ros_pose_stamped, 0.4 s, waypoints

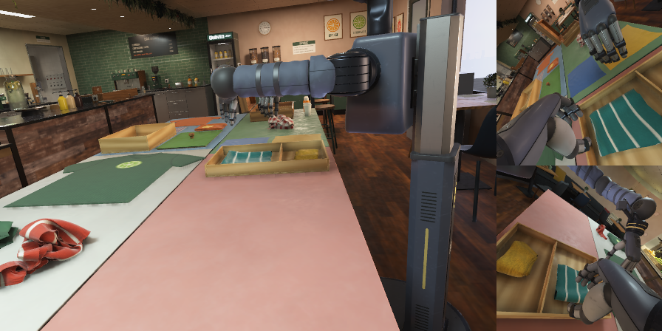R 562 -197 989, -2 8 -100, -12 99 9, 41, tips 15 19 124, 21 74 125, 4 75 125, -13 75 121, -28 76 109. L 649 -6 990, 8 4 -100, -57 82 -1, 40, tips 15 -19 124, 21 -74 125, 4 -75 125, -12 -75 122, -28 -76 109. Base. Camera -243 1086 1203, 58 -76 -28, -81 -58 -10
right_pose: {position: {x: 0.5620, y: -0.1967, z: 0.9890}, orientation: {x: 0.061, y: -0.997, z: -0.043, w: 0.009}}
right_gripper: {position: 0.0405}
right_thumb: {thumb_x: 0.0148, thumb_y: 0.0190, thumb_z: 0.1243}
right_index: {index_x: 0.0210, index_y: 0.0743, index_z: 0.1249}
right_middle: {middle_x: 0.0040, middle_y: 0.0747, middle_z: 0.1252}
right_ring: {ring_x: -0.0128, ring_y: 0.0750, ring_z: 0.1213}
right_little: {little_x: -0.0278, little_y: 0.0765, little_z: 0.1095}
left_pose: {position: {x: 0.6491, y: -0.0061, z: 0.9900}, orientation: {x: -0.297, y: 0.954, z: 0.009, w: 0.043}}
left_gripper: {position: 0.0404}
left_thumb: {thumb_x: 0.0152, thumb_y: -0.0191, thumb_z: 0.1244}
left_index: {index_x: 0.0208, index_y: -0.0744, index_z: 0.1248}
left_middle: {middle_x: 0.0042, middle_y: -0.0746, middle_z: 0.1250}
left_ring: {ring_x: -0.0123, ring_y: -0.0747, ring_z: 0.1217}
left_little: {little_x: -0.0280, little_y: -0.0763, little_z: 0.1092}
base: {forward: 0.0000, left: 0.0000, turn_left: 0.000}

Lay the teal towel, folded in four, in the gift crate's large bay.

right_pose: {position: {x: 0.5612, y: -0.2280, z: 1.0200}, orientation: {x: -0.022, y: -1.000, z: -0.003, w: 0.000}}
right_thumb: {thumb_x: 0.0149, thumb_y: 0.0183, thumb_z: 0.1245}
right_index: {index_x: 0.0209, index_y: 0.0746, index_z: 0.1248}
right_middle: {middle_x: 0.0040, middle_y: 0.0750, middle_z: 0.1255}
right_ring: {ring_x: -0.0120, ring_y: 0.0752, ring_z: 0.1215}
right_little: {little_x: -0.0275, little_y: 0.0765, little_z: 0.1096}
left_pose: {position: {x: 0.6258, y: 0.0177, z: 1.0210}, orientation: {x: -0.320, y: 0.947, z: 0.003, w: 0.000}}
left_thumb: {thumb_x: 0.0151, thumb_y: -0.0193, thumb_z: 0.1238}
left_index: {index_x: 0.0209, index_y: -0.0751, index_z: 0.1249}
left_ring: {ring_x: -0.0122, ring_y: -0.0754, ring_z: 0.1216}
left_little: {little_x: -0.0279, little_y: -0.0764, little_z: 0.1092}
